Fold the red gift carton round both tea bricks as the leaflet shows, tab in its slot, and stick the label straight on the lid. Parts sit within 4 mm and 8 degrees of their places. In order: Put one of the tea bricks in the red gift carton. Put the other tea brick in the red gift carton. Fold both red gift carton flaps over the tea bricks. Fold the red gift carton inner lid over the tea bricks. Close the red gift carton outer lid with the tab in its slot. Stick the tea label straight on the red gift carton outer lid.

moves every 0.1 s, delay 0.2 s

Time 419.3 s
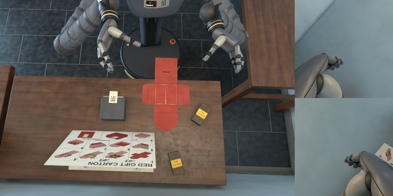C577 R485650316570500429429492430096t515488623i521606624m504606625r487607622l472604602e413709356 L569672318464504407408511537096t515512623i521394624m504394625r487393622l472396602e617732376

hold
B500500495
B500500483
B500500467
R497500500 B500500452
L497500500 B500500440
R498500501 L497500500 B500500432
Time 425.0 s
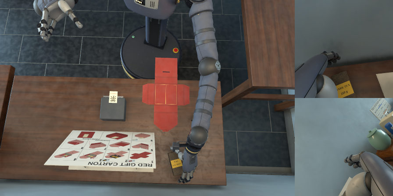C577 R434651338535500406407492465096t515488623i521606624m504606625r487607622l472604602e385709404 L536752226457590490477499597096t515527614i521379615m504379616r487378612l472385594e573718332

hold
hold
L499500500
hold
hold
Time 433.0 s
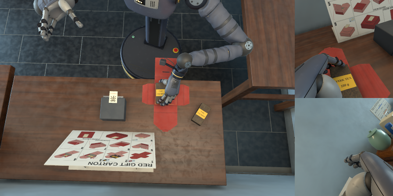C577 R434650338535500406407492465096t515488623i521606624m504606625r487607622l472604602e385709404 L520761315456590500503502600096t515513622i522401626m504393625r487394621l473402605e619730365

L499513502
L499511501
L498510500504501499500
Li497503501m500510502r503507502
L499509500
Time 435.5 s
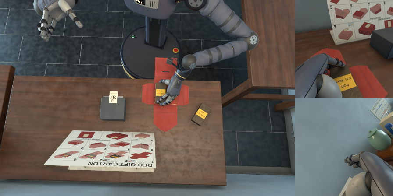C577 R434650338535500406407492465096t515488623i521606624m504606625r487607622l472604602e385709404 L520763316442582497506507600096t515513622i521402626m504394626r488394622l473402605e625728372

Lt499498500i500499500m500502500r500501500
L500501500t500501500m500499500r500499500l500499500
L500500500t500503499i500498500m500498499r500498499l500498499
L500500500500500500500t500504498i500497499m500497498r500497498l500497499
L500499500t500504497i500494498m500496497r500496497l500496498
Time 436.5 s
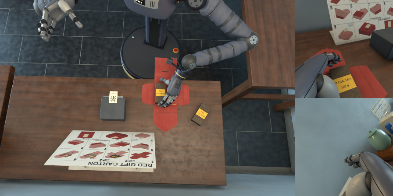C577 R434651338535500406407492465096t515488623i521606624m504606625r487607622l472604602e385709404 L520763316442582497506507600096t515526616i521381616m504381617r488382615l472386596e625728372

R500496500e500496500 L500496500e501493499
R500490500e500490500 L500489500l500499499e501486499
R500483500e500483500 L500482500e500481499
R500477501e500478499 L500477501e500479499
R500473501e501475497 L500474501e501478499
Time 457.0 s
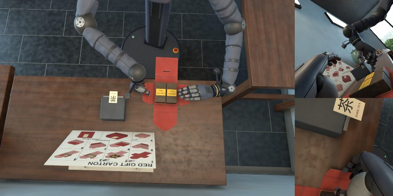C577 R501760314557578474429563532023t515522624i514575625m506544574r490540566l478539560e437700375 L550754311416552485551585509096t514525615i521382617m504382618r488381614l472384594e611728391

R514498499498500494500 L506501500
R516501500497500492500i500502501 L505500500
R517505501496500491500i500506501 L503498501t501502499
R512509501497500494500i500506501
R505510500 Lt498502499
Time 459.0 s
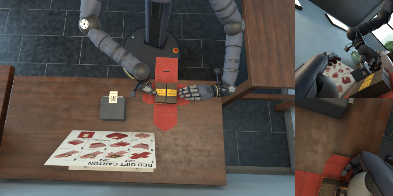C577 R511765315566569469438573529017t515522624i516565624m506544574r490540566l478539560e439706377 L550754312415551486550586508096t514526615i521382617m504382618r488381614l472384594e611728391

Ri498514502 L496498500t504500500
Ri498515502 L497496500
R501505500i498516502 L497495500t504499501
Ri498516501 L496495500t504499501
Ri498517501 L496495500
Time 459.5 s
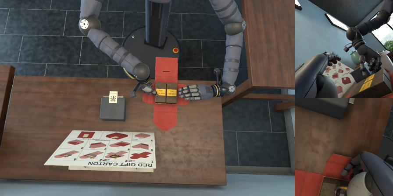C577 R511764314566569469438573529018t515522624i515567625m506544574r490540566l478539560e439706377 L550753312415551486551586508096t514526615i521382617m504382618r488381614l472384594e611727391

Ri498517501 L494495500t503498501
Ri498518501 L493495500
Ri498518501 L491495500t502497501
Ri498519501 L489495500
Ri497519501 L490497500
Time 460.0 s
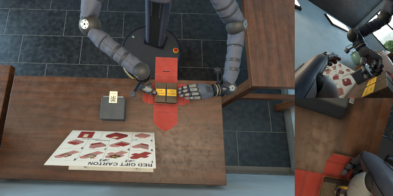C577 R511764314566569469438573528019t515522624i516568625m506544574r490540566l478539560e439705377 L549749312415551486551586508096t515526615i521382617m504382618r488381614l472384594e613726391

Ri497520501 L491499500
Lt502498501
Ri497521501
hold
hold
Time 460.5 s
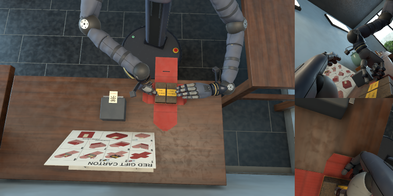C577 R511764314566568469438573528019t515522624i515569625m506544574r490540566l478539560e439705377 L546747312415551486551586508096t516524616i521382617m504382618r488381614l472384594e613726391

Ri497522500 Lt501501500
Lt501502500
hold
Ri497523500 Lt500503499
R499506501e499499500 L498504500t500504498
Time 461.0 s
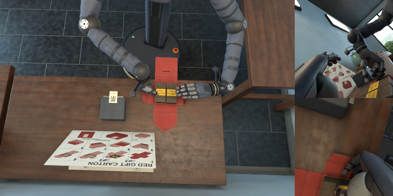C577 R511764314566568469438573528020t515522624i515570625m506544574r490540566l478539560e439705377 L546747312415551486550586508096t516522617i521382617m504382618r488381614l472384594e613726391

R499497501e497495498 L501502500
R496487501 L505500500t500504498
R481485501500500499500i497519499 L509501500
R466488502499500498500i499509499 L512503500
R465498502i501492500 L512508500t500499500
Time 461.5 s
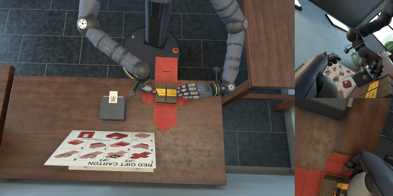C577 R510760314566568470438573528028t515522624i513587626m506544574r490540566l478539560e438704376 L548747312415551486550586508096t516526615i521382617m504382618r488381614l472384594e613726392

R473508501i502487500 L509512500
R486513501500499498500i502484500 L506513499
R495512500499499497500i502489500 L502511499
R502508501498500496500i501493500 L498506500
R504503501 L495503501
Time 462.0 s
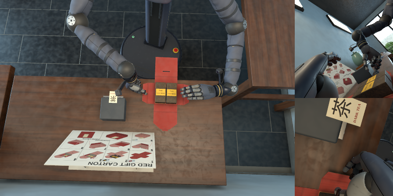C577 R497761315568566469440575528024t515522624i514578626m506544574r490540566l478539560e426705381 L552752312414550486549587508096t516525615i521382617m504382618r488381614l472384594e613726391

R508499500 L492500501e496505503
R511497499e506497495 L490498501e496505503
R510494499500500499500e504495495 L491494500e500501503
R509489500 L492490500e502498503
R509487501499500498500 L491487501t500499501
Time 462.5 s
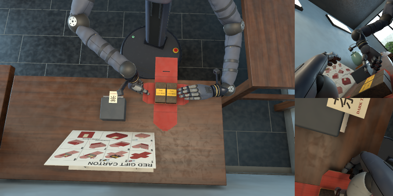C577 R500763315571563468442577526021t515522624i515572626m506544574r490540566l478539560e427707381 L549753312415550486549587508096t516525615i521382617m504382618r488381614l472384594e611728391

R510486501499500498500 L489486501
R515485500499500498500 L484484501t499499501
R520484499499500497500i500498499 L480484501
R522487499499500497500 L479488501
R520493499499500497500 L479493501
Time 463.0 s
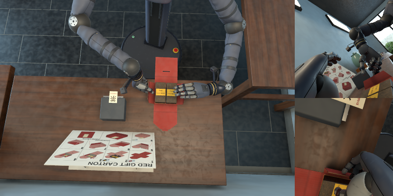C577 R506756315572561467445579525021t515522624i515572626m506544574r490540566l478539560e428704379 L543746312415550486550586508096t515525616i521382617m504382618r488381614l472384594e612727392

R519499499i499499500 L480498501
R518503500 L481502501t501499500
R516506500e511495495 L484505501
R512508500e507491494 L488507501
R506506500e504494496 L493505500
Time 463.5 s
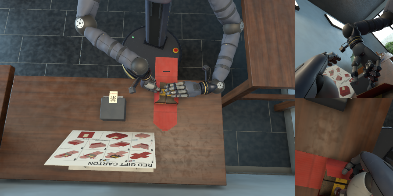C577 R518753315575557467448582524020t515522624i515571625m506544574r490540566l478539560e436704377 L532743313415550486550586508096t514524616i521382617m504382618r488381614l472384594e610729391

R502503500i500500501
Ri500501501
Ri500502501
hold
Ri499503500 L499501497501500498500
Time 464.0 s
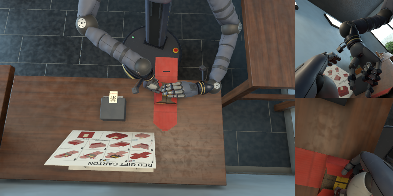C577 R520755314575557466448582524019t515522624i515569625m506544574r490540566l478539560e438702376 L529745313415550486550586508096t515524616i521382617m504382618r488381614l472384594e608730391

L497501491504503491500
Ri499503500 L496501485506505485500t500501500
Ri499504500 L497502483506505483500
L498504484506505483500
L499506485507505483500t499501499
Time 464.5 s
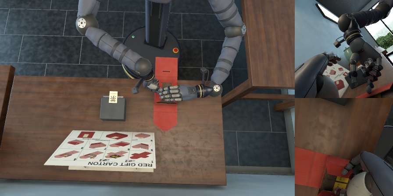C577 R520755314575557466448582524020t515522624i515570625m506544574r490540566l478539560e438702376 L528746309423564494563577511096t516524616i521382617m504382618r488381614l472384594e610726384

Ri500505501 L500507487507505483500t499501499
L500509490506506483500
L499511492506506483500
Ri499505501 L498513495507505483500
L497513497507505483500
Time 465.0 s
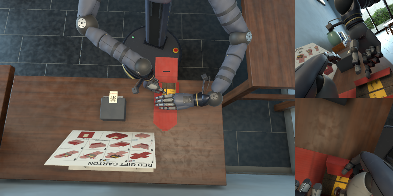C577 R520754314575557466448582524020t515522624i515571625m506544574r490540566l478539560e438702376 L529751303447584510585552511096t515525615i521382617m504382618r488381614l472384594e610715368

L497514498506505483500
L496514499506506483500t499500501
L496515501507506483500
Ri499505500 L495516501507505483500t499499501
L495516501507505483500
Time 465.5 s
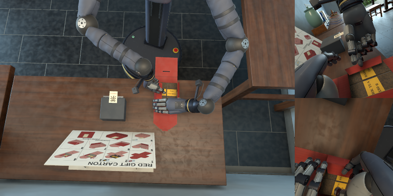C577 R520754314575557466448582524020t515522624i515571626m506544574r490540566l478539560e438702376 L529758302474594523597525507096t515525615i521382617m504382618r488381614l472384594e603710357

L496513501505505486500
L497507500502503492500t500499500
L499502500
L500500500500500500500t500499500
hold
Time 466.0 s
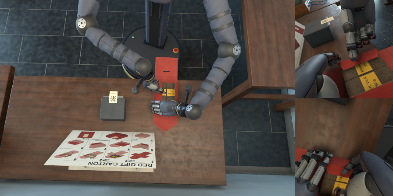C577 R520754314575557466448582524020t515522624i515571625m506544574r490540566l478539560e438702376 L528765303502594534600498500096t515525616i521382617m504382618r488381614l472384594e593708349

hold
L500500500
Ri500506500
L500501501
hold
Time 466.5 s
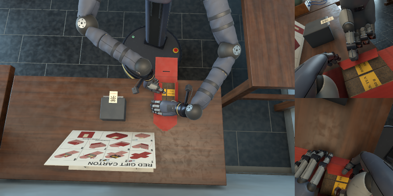C577 R520754314575557466448582524020t515522624i515571625m506544574r490540566l478539560e438702376 L528765303502594534600498500096t515524616i521382617m504382618r488381614l472384594e593708349

hold
R490497507497497500500 Lt499502499i500498499m500498499r500498498l500498498
R480493516495494501500 Li500498498m500498498
R477493525492491500500i499504501 Lt499502498
R481496531490488499500i499501501 Lt500502498
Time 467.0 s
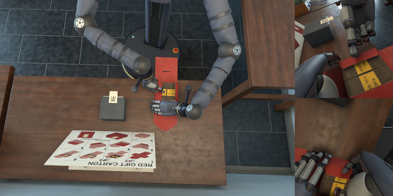C577 R518754316575557467447582520022t515522624i515574625m506544574r490540566l478539560e435702376 L528765303502594534600498500096t515525615i521381616m504381617r488380613l472384593e593709349

R486500535489486499500i500496500e463504519
R490503535489486498500i501494499
R491505535489486498500e472515526
R491506535489486498500e475519530 Lt501502499
R492508537489486498500e477519532 Lt502502499
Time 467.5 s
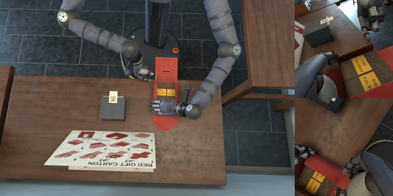C577 R509753334583550475447584492021t515522624i515573625m506544574r490540566l478539560e416704385 L528765303502594534600498500096t514526614i521379614m504380616r488379612l472384593e593709349

R494512539488487498500e480523537 Lt502502499i500501501
R497518542487488497500e482524541 Li500500501
R500521544488489497500
R502523542489491497500e490522543 Li500501500
R503522537490492497500e495523544 Lt501500500
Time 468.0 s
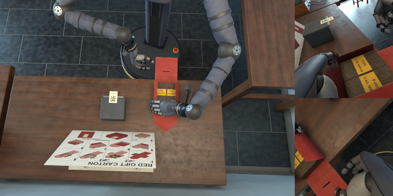C577 R507759355589542486456581462021t515522624i516572625m506544574r490540566l478539560e404716404 L528765303502594534600498500096t515528613i521379615m504380616r488379612l472384593e593709349

R505518526493495498500e500518531
R509513513496498499500 Lt501499500
R517510504 Lt500497502r500505504l500503503
R523507501500501500500 Lt500494503i500503501m500501500
R526503499500502500500e526519500
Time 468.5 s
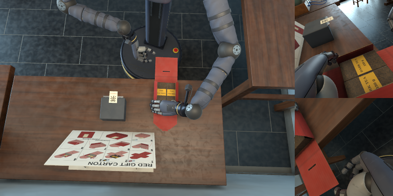C577 R510768369592538489463576447021t515522624i516572625m506544574r490540566l478539560e402725421 L528765303502594534600498500096t515528614i521380615m504380616r488379612l472384593e593709349

R525501499500503500500e527520505 L500500500t500494503i500503502m500501501
R516499500e519513505 Ll500501501
Lt500498501e498503501
Lm500501501r500502501l500502501
Lt499501499l500502501
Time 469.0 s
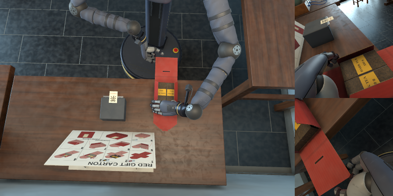C577 R521770369592538487461576448021t515522624i516572625m506544574r490540566l478539560e414734422 L528765303502594534600498500096t515522617i521382616m504381617r488384616l472387596e593708349

R500498499 Lt499500500i500501501r500502501l500501501
R503488497498503501500 Lt499501500i500499500r500499499l500498499
R505476495496505502500e515511506 Lt498504498i500497498m500497498r500494496l500495496
R505469492494504504500e517510502 Lt498506497i500496497m500496497r500492494l500494495
R505465488492503505500i499499500e515504490 Lt500506496i500496497r500493495
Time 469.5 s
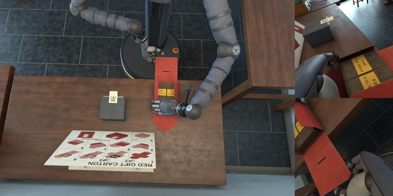C577 R522766368591538483459575448021t515522624i516572625m506544574r490540566l478539560e415735422 L528765303502594534600498500096t515523617i521382617m504381617r488385617l472388597e593709349

R505466481489502507500e515498480 Ll499496496
R506469477487500508500e515496476 Lt502502499
R507475474485498509500e513494475
R506480473484497510500e510492476 Lt501499501i500502501r500505504l501504504
R505487473484496510500e506490478 Lt500495503i500504502m500501501
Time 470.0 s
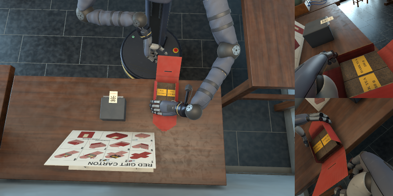C577 R524751360586544474450561438021t515522624i515572625m506544574r490540566l478539560e423736416 L528765303502594534600498500096t514530612i521377613m504378615r488377611l471381591e593709349

R503493473485495509500e502489481
R501497472485493508500e497489484 Lt500495502i500503502m500502501r500503502l500502502
R499500471484492508500e493488487 L501500500
R497504472484491507500e490489490 Lt500499500l500502501
R496507473485490506500e489489493 Li500502501m500502501r500502501l500502502
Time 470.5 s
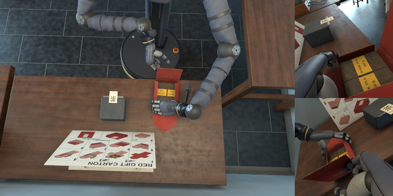C577 R526745344580550468449528419021t515522624i515572625m506544574r490540566l478539560e426731405 L528765303502594534600498500096t515525615i521380615m504379615r488383615l472386595e593709349

R496511475486488505500e489491495 Lt500501500
R496514476486488505500e491492497 Li500501501m500501501r500502501
R495518479487489504500e494496499 Ll500501501
R495519482490490504500i500502501
R496513489494494502500i500505501
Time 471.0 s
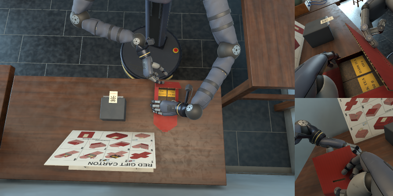C577 R524750330581550470466499406019t515522624i515568625m506544574r490540566l478539560e421725401 L528765303502594534600498500096t515526615i521381616m504381617r488385617l472388597e593709349

R498505496 Lt500501499
R500501500500500500500i499506501
hold
Ri498506501
Ri498506501
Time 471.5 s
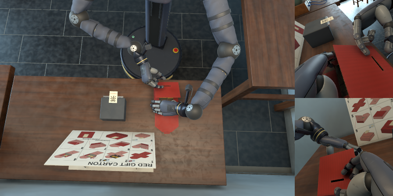C577 R523754327582550473474491404019t515522624i516569625m506544574r490540566l478539560e420725401 L528765303502594534600498500096t515526615i521381616m504381617r488386617l472389597e593709349

Ri498507501 L500501498
L501500495500499500500
L502500493499498500500
L503500491499497500500
R497503499498498501500i499502499 L503500490498497500500
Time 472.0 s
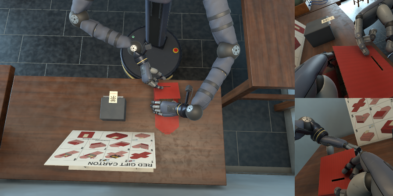C577 R523754327582550473473491404021t515522624i515573626m506544574r490540566l478539560e420725401 L528765302501594534600498500096t515526614i521381616m504381617r488386617l472389597e592709349

R492507498493493504500 L502499491496499500500t500502499i500498498m500497498r500495497l500494495
R487510497489490506500 L500498492494500500500t500503499i500496497r500491494
R485511496486491507500i499502500 L499497493494500500500m500497498
R487511496486492506500i500501500 L500496493494500500500l499496497
R491511496489493504500 L500492491491500500500
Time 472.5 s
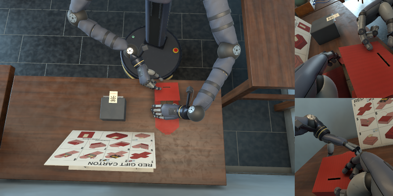C577 R519757325582552475484478404022t515522624i515573625m506544574r490540566l478539560e417725402 L529765297500596527600499504096t515528614i521378614m504378615r488379613l472384593e592708348

R494511497492494503500i500502500 L500489490490500500500i500501500
R496511498495496502500t498508499i500493499m500500499r500500499l500500499 L500489490491500500500
R498509499t500509499i501491499m500500497r500500497l501500498 L500492492493500500500
R499505499499499500500t500510498i501490498l501500497 L500496496
R499504500t500510498i501489498m500500497r500500497
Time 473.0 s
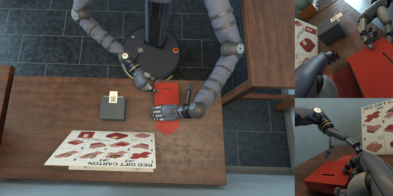C577 R516762324581553475496462408022t516523624i515574625m506544574r490540566l478539559e419731410 L529760292501599512600499504096t515529613i521378613m504377614r488377611l471382592e596707349

Rt499511498i500488498m500500497r500500497l500500498
Rt499511498i500487498m500500497l500500498
Rt499512497i500486497m500500497r500501497l500501498
Rt499514497i500484497m500500497l501501498
Rt499513497i500486497m500500497r500501497l501501498
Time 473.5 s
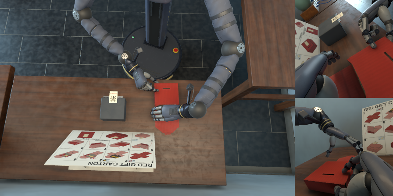C577 R515762324581552475497461408019t517524624i516573625m506544569r490540561l479539556e420733412 L529760291500599511600499504096t515529613i521378613m504377614r488377611l471382592e596706349

Rt499510498i500488498m500500497l500501498 L500501498
Rt499508498i500491498m500500497r499501498l500500498
Rt499506499i500493499m500501498r499501498l500501498
Rt499504499i500495499l500501499
Rm500500501r500501500l500501500
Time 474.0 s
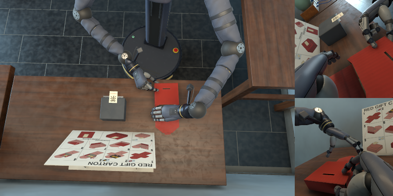C577 R516762324581552475497460408019t516524624i516572625m506544565r490541558l479541553e420733412 L529760291500599511600499504096t515529613i521378613m504377614r488377611l471382592e596706349

Rm500500502r500500501l500500501 Lt500499501i499501502m500504502
Rm500500502r500500502l500499502 Lt500495504i497506506m500527504r499514505l500501501
Rm500500502 Lt503490507i495512509m501563489r500556500l502531515
Lt501486508i495515509m502570465r501575476l506567503
Lt500488506m502548458r503563453l507574473
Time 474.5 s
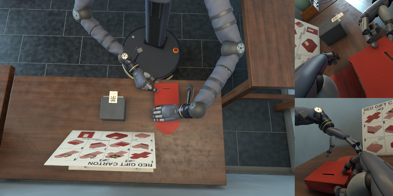C577 R515762324581552475497461408020t516524624i517573625m506545565r490542558l478541553e420733412 L529760291500599511600499504096t515526616i520381617m504394618r487385614l471383593e596706349

Lr502529459l505546456
Lr501507480l502513465
Lm500501496l500499487
Lr500500498l500500496
Rt499506499i499493499 Lr500500498l500500498
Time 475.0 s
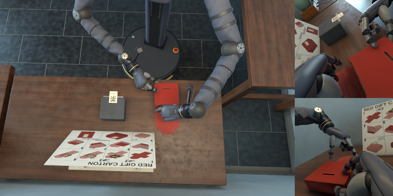C577 R515762324581552475497461408020t516524624i517573625m506544566r490542559l478540554e420733412 L529760291500599511600499504072t515512623i515394624m506456576r490460570l479461563e596706349

Rt499508499i499492499m500500499r500500499l501501499 Lr500500498
Rm500500498r500501498l501501498 Lr500500498
Rm500500497 Lr500500498
Rt499505499i500494499l500500499 Le503494498
Rt499503499i499496499m501500500 Ll501500500e507484495
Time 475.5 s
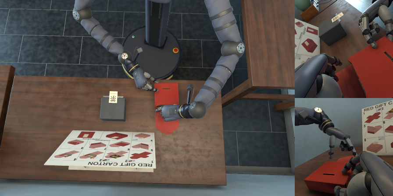C577 R516762324581552475497461408019t516524624i516573625m506544566r490542558l479541553e420733412 L529760291500599511600499504072t515512623i515394624m506456574r490460568l478461560e596706349

Rt499502499i499497499m500500503r500499502l500499502 Le508480494
Rt499501500i499498500m500500504r500499503 Le506481494
Rt499503500i499496500m500499504r500499503l501499503 Le505481494
Rt500508499i500492499m500500501r500500501l501500501 Lr500500499e504481494
Rt499507499m500500498r500501499l500501499 Le503480494
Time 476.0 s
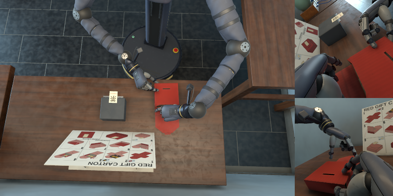C577 R516762324581552475497461408020t516523624i516573625m506544567r490542559l478540554e420733412 L529760291501599511600499504072t515512623i515394624m506456574r490460567l479461560e598699346

Rt499505499i499494499 Le502480494
Rt499504499i499495499m500500499r500500499l500500499 Le501482495
Rt499503499i499496499m500500501r500499501l501499501 L499500500e500482495
Rt499502499i499497499m500500503r500499502l501499502 Le499482495
Rm500500503r500499503l500499502 Le498482495
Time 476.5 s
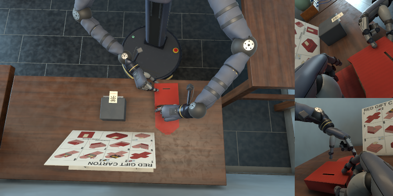C577 R515762324581552475497461408019t516524625i516573625m506544566r490542559l478541553e420733412 L529760291500599511600499504072t515512623i515394624m506456574r490460566l479461560e599689343

Rt499504500i499496500m500500503l500500502 Le496481493
Rt499508499i499492499m500500501r499500500l500500501 Le495481493
Rt500511498i500489498m500500497r500501498l500501498 Le495481495
Rt500508498i500491498m500500497r500500497 L501500497499498502500t500488502i500513502e498487497
Rt499506499i499493499m500500497r500501497 L502498492498493505500t500484500i500518498
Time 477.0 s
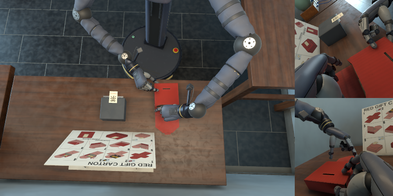C577 R515762324581552475497461408019t516524625i516573626m506544569r490541561l478540556e420733412 L529760291500599511600499504072t515512623i515394624m506456574r490460566l479461560e598679339

Rt499504499i499495499 L502497490498489507500t500485499i500516496
Rt499503499i499496499m500500501r500500501 L502496489498487508500t500490493i500513486
Rt499502500i499497500m500500502l501499501 L502496489498488508500t500489487i501511485
Rm500500503r500499503l501499502 L502496488497488508500t500490485i501510489
Rt499505499i499494499 L502496488497488507500t501488488i501510495
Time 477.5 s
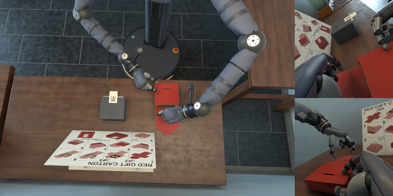C577 R516762324581552475497461408019t516524624i516573625m506544567r490542559l478541554e420733412 L529758287489599506597510520041t516493620i516418616m506456574r490460566l479461560e601677340

Rt499504499i499495499r500500501 L501497489498488507500t501488494i501509499
Rt499503499i499496499 L501496489498488508500t501490498i501511500
Rt499502500i499497500 L501497489497487508500t501490500i501505500
Rm500500501r500500501l500500501 L501497488497487507500i501505500
Rt499502500m500500502r500500502 L501499489498487506500
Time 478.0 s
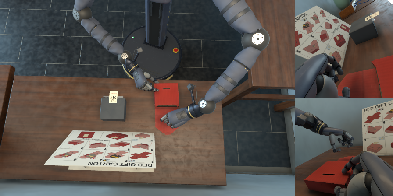C577 R515762324581552475497461408020t516524624i516573625m506544569r490541561l479540556e420733412 L529756281474597498588524540016t517476606i517434608m506457574r490460566l479461560e606679344

Ri499498499l500500502 L501500488499486505500t499505499i500503499
Rt499501499m500500502 L501502488500486503500t500499498i501508497m500500498r500500498l500500498
Rr500499501 L500504488501486500500t500498500i499500500m501500500r501500500l500501500
Ri499498500 L499506488502486498500t501495499i501504499m500500499r500500499l500500499
Rt499505499i499495499 L498507489503486497500t500500501i499497502m500500502r500500501l500500501
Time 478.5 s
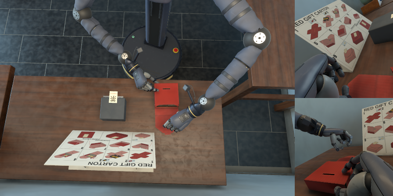C577 R516762324581552475497461408020t516524624i516573625m506544571r490541563l479540557e420733412 L530755274468594488573532560009t517472606i518440606m506457573r490460565l479461559e609681347

Rt500509499i500490499m500500498r500501498l500500499 L498509490504487495500t500500501m500500501
Rt500512498i500487498m500500497r500500497l501500498 L499509490505488494500t500500501i499497501
Rm500500497r500500497 L500509489505488493500
Rt500509498i500490498m500500497r500500497l501501498 L500509490504488493500
Rt500506499i500493499m500500497r500500497l500500498 L501508491503490494500e470482488
